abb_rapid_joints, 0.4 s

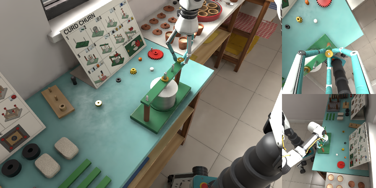R joints 64 96 -68 129 -91 85 41, 299 -371 970, 0 0 -100, -99 14 0, 24, tips 0 -18 199, 16 9 199, -16 10 200. Torso joints 392. Base. Camera 370 333 1556, 9 -64 -76, -99 -14 0
MoveAbsJ [64.4,96.0,-68.0,128.7,-91.0,85.0,41.4], vmax, fine, tool0;
g_MoveTo 24.2;
Set_thumb [0.0,-18.4,199.2];
Set_index [16.0,9.2,199.3];
Set_middle [-16.0,9.7,199.7];
Set_torso [392.5];
Set_base [0.0,0.0,0.0];

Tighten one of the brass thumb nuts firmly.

MoveAbsJ [67.5,96.0,-71.0,128.6,-91.0,85.2,102.0], vmax, fine, tool0;
g_MoveTo 8.9;
Set_thumb [0.0,-9.0,197.0];
Set_index [3.5,3.7,195.2];
Set_middle [-3.4,0.2,194.7];
Set_base [-0.1,-0.1,0.0];
